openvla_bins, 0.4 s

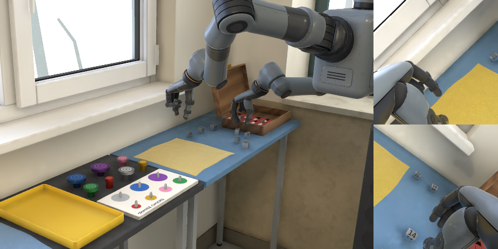R 208 -15 1822, -3 95 30, -75 -22 63, 28, tips 17 25 124, 25 69 125, 6 69 125, -13 40 66. L -22 -39 1643, -4 95 31, 74 24 -63, 19, tips 16 -22 124, 26 -71 125, 6 -44 75, -13 -40 67. Base. Camera 618, 3 -95 -30

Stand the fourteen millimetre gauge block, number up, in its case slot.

125 139 126 128 128 128 75 128 128 128 128 128 128 128 128 128 128 128 128 128 128 128 128 128 128 48 128 128 128 128 128 128 128 128 128 128 128 128 128 128 128
